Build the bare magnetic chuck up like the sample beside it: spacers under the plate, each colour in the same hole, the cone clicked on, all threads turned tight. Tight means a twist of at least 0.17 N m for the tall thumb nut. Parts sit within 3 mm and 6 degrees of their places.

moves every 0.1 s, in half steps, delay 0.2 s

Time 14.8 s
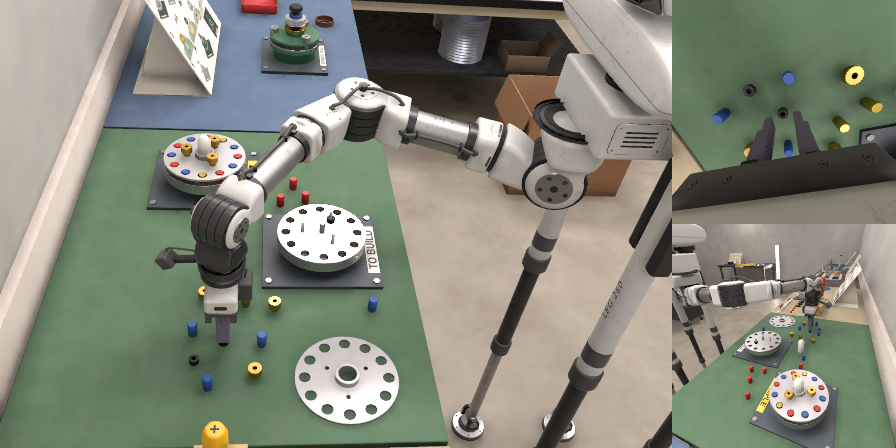C540 R470707426500600501491499600027e518645502

hold
R500504500
hold
R500500500500500500473
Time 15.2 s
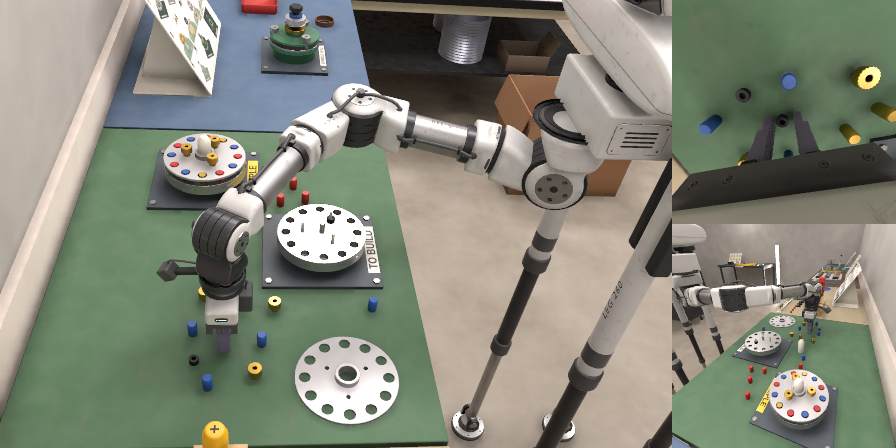C540 R470712426500600500491500600027e517648503

hold
hold
hold
hold
hold
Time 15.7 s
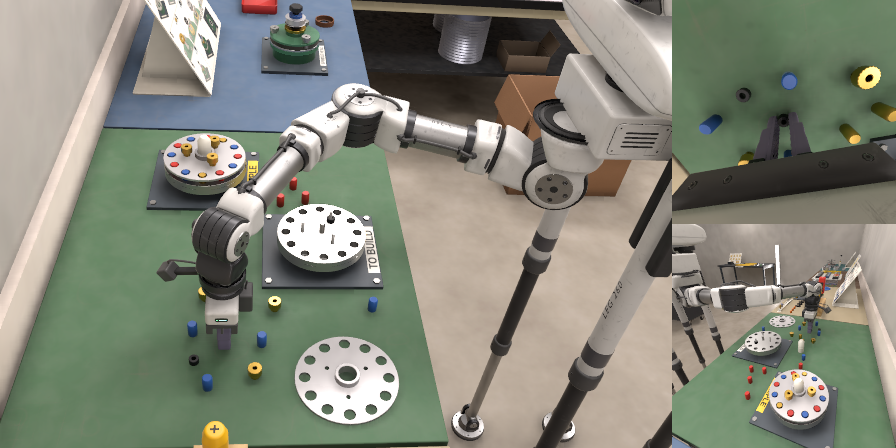C540 R470712426500600500491500600015e517648503

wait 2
R502488501
R504476505
R510460521
R519454540
R532456563e523468566
R543466583e533468586
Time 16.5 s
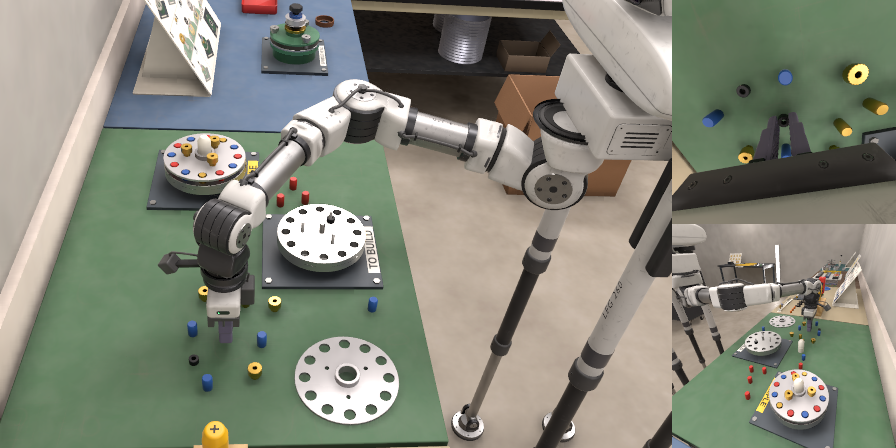C540 R471707428500600501491499600015e518646505

R548468593e541476596
R548470596e547482595
R548470596e553478589
R548472596e560478587
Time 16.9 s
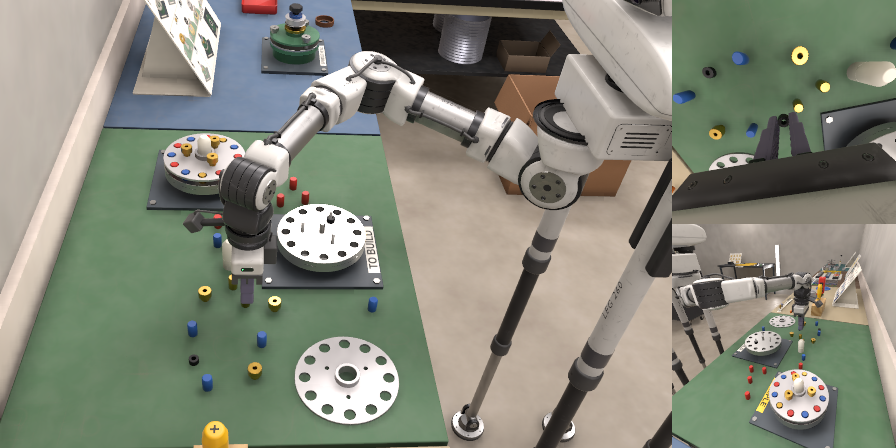C540 R479699444499600500491500600015e525640522

R548470596499500497500e565484586
R548470596e568488581
R546472592e570490572
R543478583e566492562
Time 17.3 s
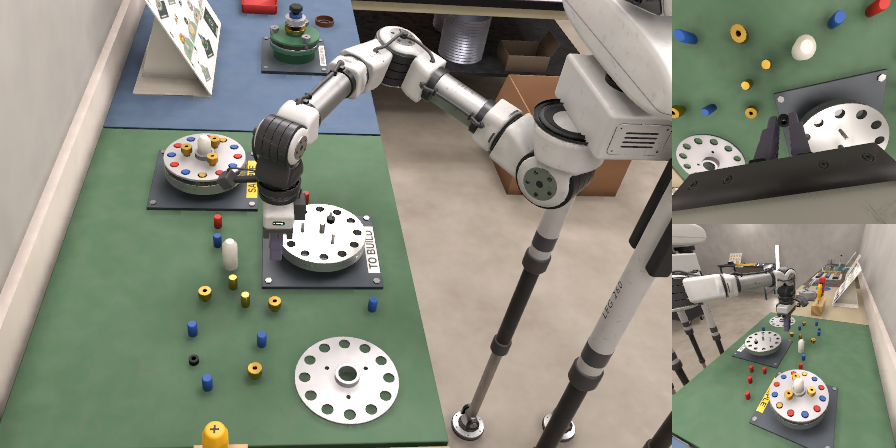C540 R489693464500600500491500600015e537636540

R532492563
R521508541
R510518521
R504518508
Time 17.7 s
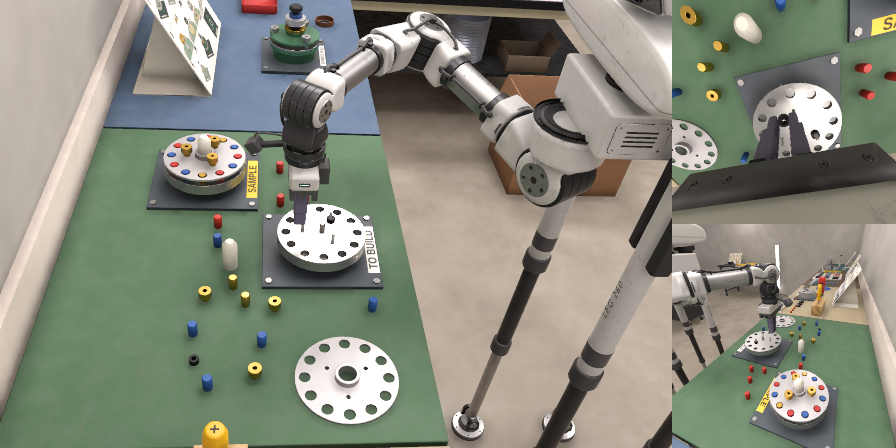C540 R498689481500600500491500600015e550634554

R501514503
hold
R500504500
hold
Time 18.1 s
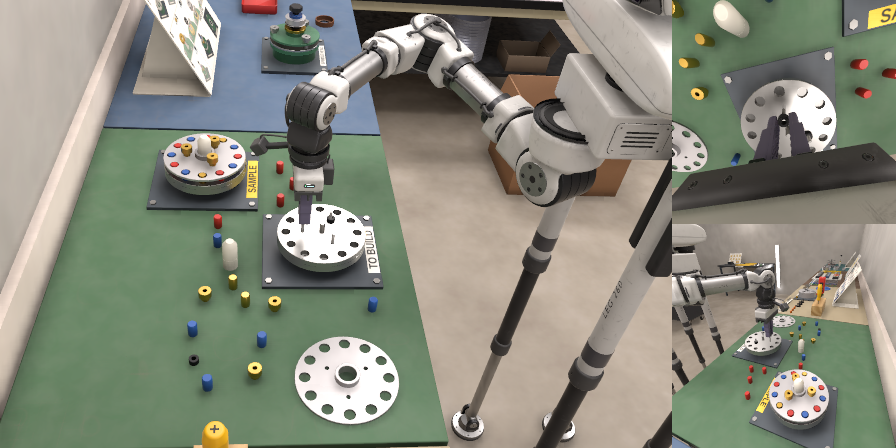C540 R499692483501600500491500600015e552636556

hold
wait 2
R500502500
R500506500
R500510500
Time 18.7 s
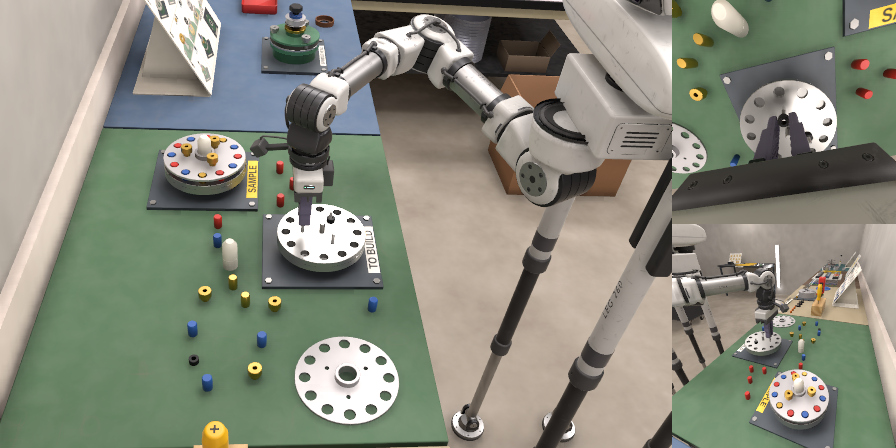C540 R499693483501600500491500600015e552637556

R500512500
R500512500
R500512500
R500512500
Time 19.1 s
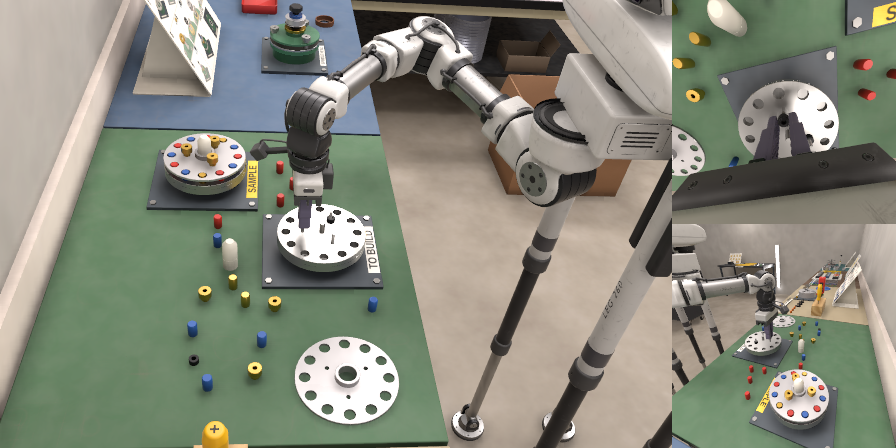C540 R499695483501600500491500600015e552638556

R500512500
R502512501
R502512501
R500510500
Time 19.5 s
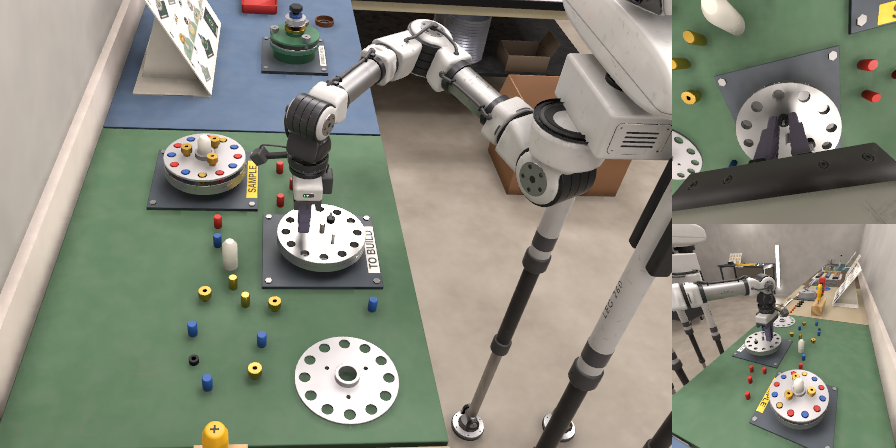C540 R499697483501600500491500600015e552639556

R500508500
R500506500500500500512
R500504500e501494498
hold
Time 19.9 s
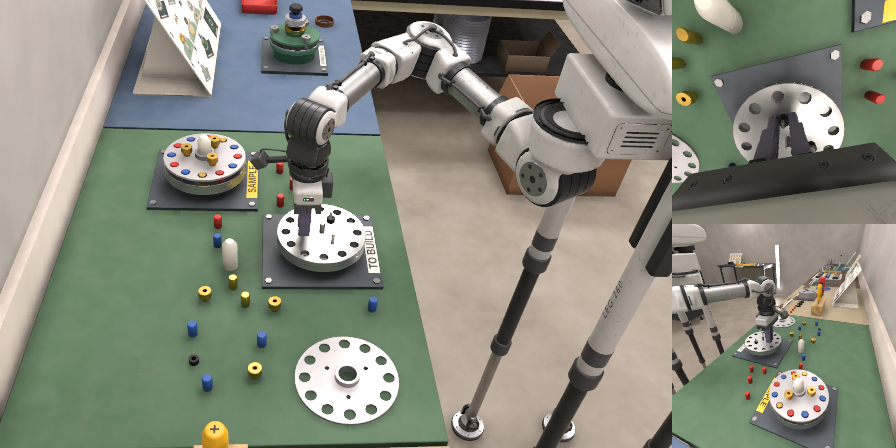C540 R499699484501600500491500600015e552640557

hold
hold
hold
hold
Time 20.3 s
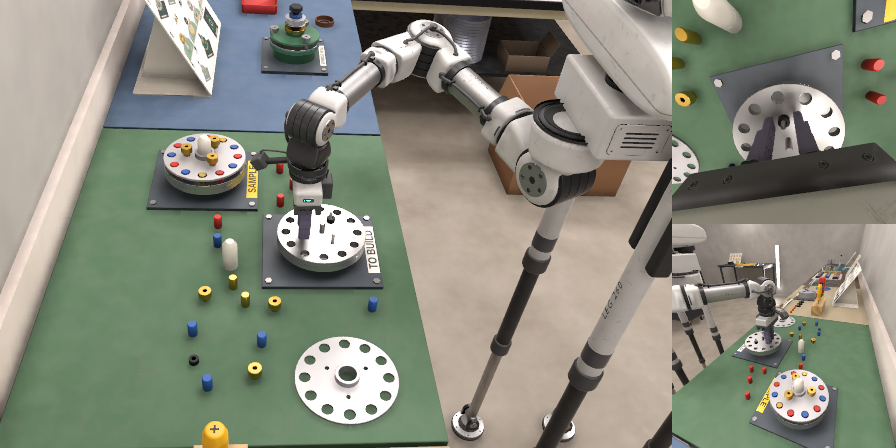C540 R499700484501600500491500600027e552640556

hold
R498486499
R498472496
R491460482
R480456465
R464468439
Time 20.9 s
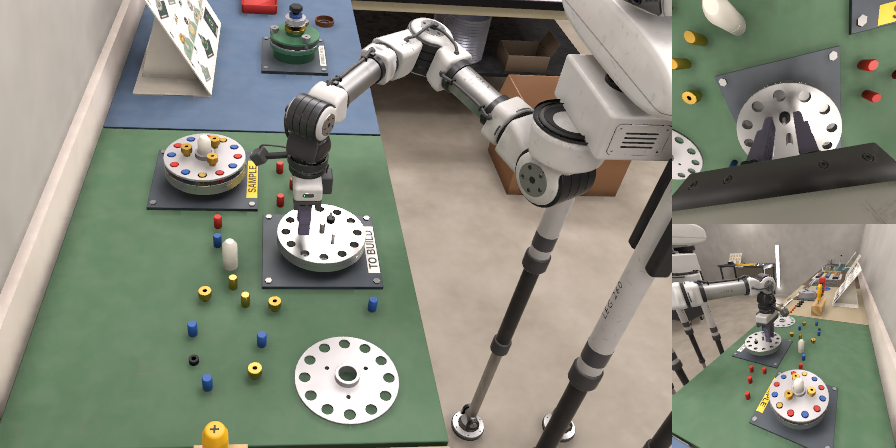C540 R499696483501600500491500600027e552638556

R450488417e432486429
R444502404e425492415
R442504400e430500414
R442504400e436506410
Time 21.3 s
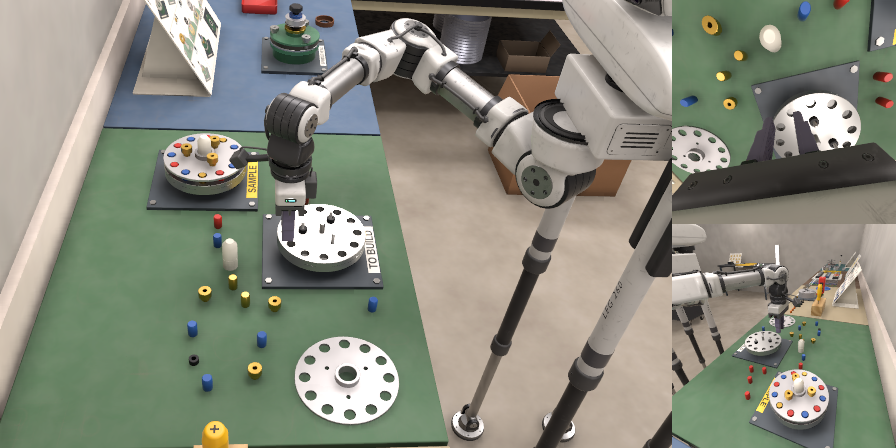C540 R491691469501600500491500600027e542635546

R441504402e440506403
R441506402e447510401
R441506402e453510395
R441506402e461512394
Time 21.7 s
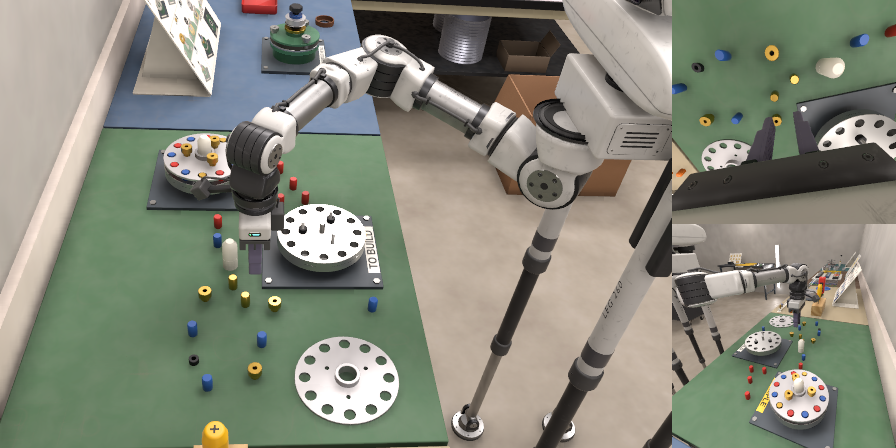C540 R479691448501600500491500600027e528636527

R443504403e466514387
R445508407e475516388
R448512413e484518392
R462524435
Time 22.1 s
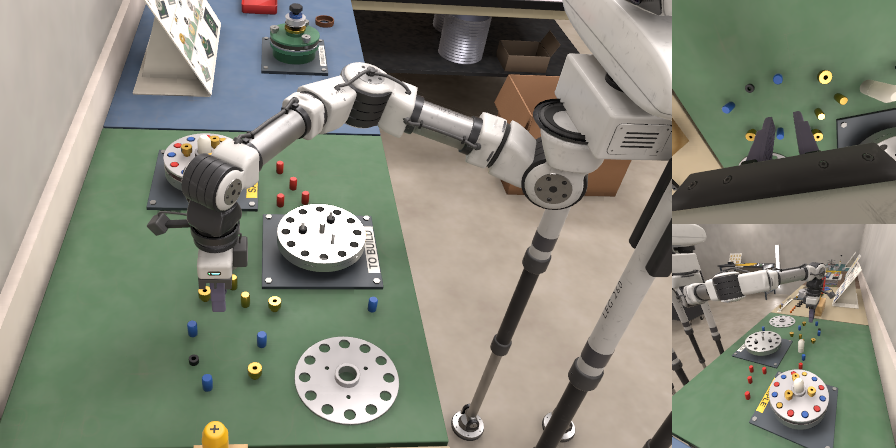C540 R467692428502600500491500600027e519638504

R477536463
R489534485
R495528494
R498516499
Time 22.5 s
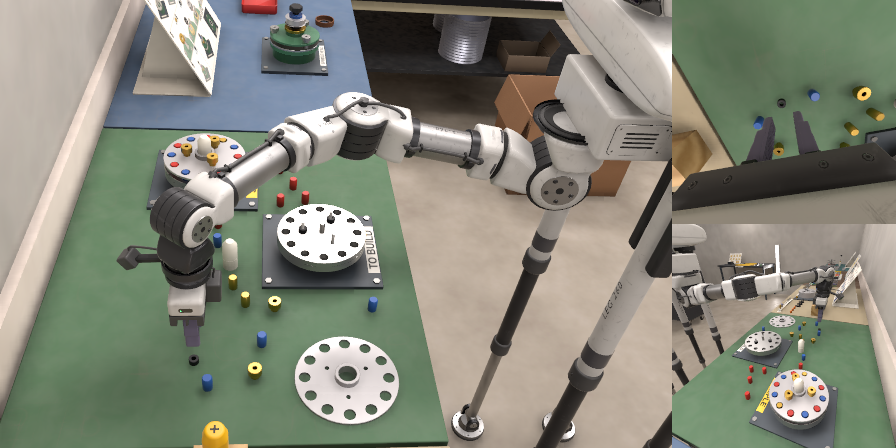C540 R460698416501600500491500600027e517642486

R499510502
R499504502
hold
hold
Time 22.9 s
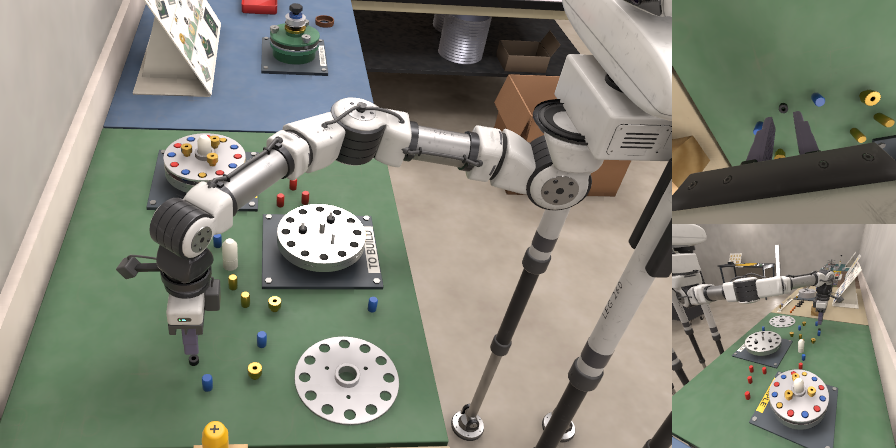C540 R460701416501600500491500600027e516645485

R500512500
R500526500
R500542500
R500546500e499514504
R502540501e497512501
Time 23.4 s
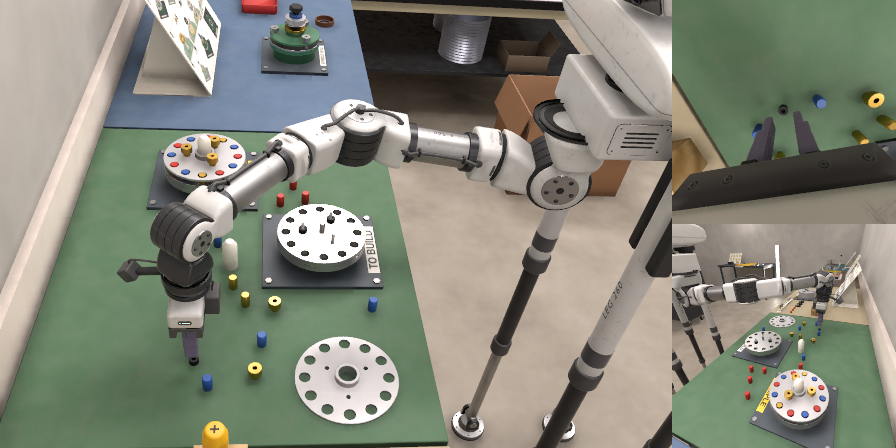C540 R460703416501600500491500600027e516646486

R500528500
hold
R500504500
hold
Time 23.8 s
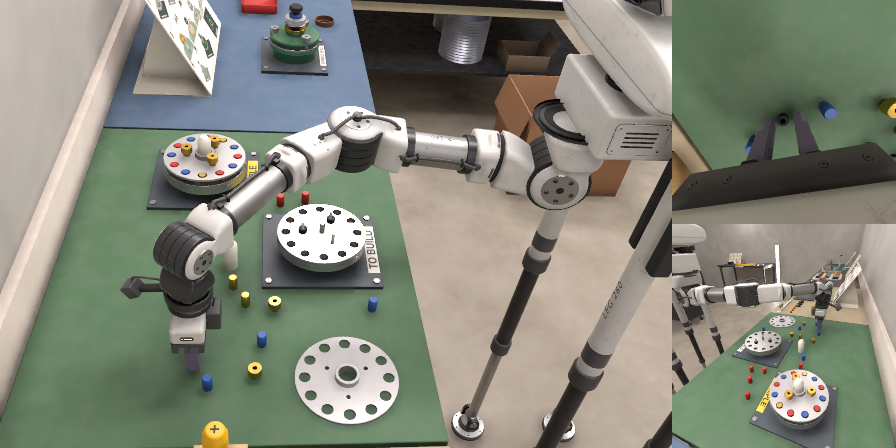C540 R460712416501600500491500600027e516650486

R500500500500498500473
hold
hold
hold
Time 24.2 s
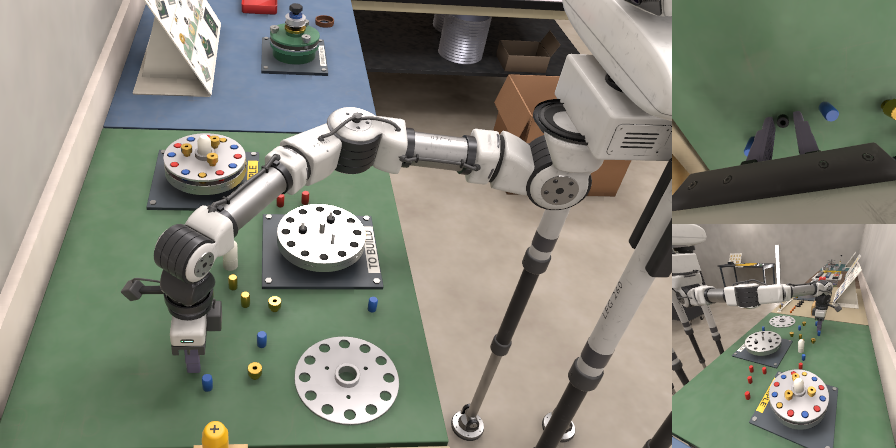C540 R460712416501600500491500600027e516650486

hold
hold
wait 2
R502486501
R504472505
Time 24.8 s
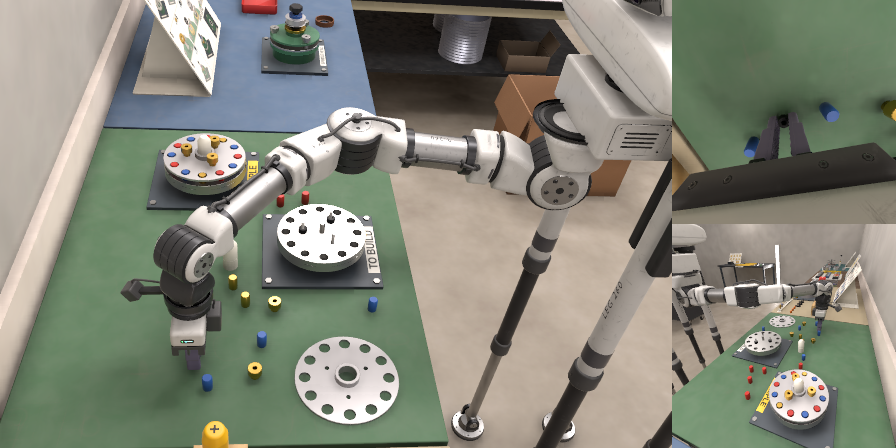C540 R460712416501600500490500600015e516650486

R517460521
R535456538
R552462559e512468586
R566470574e521466604
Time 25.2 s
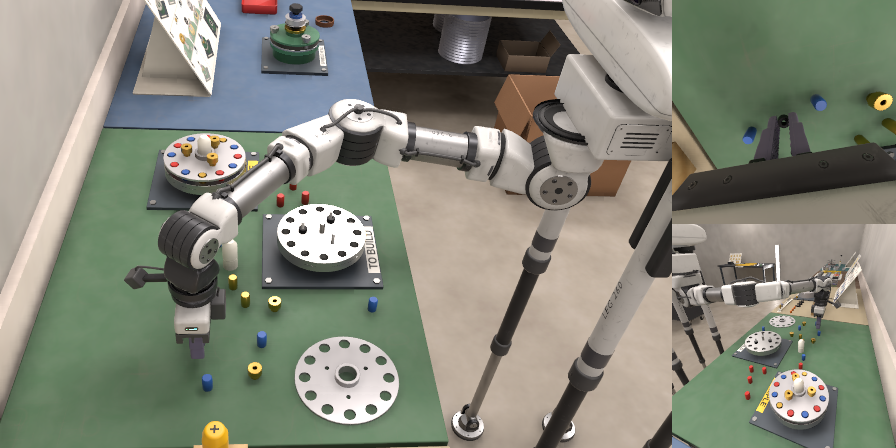C540 R462706419500600500490500600015e516647489

R573476584
R575474585
R576474583
R576476583e548472596
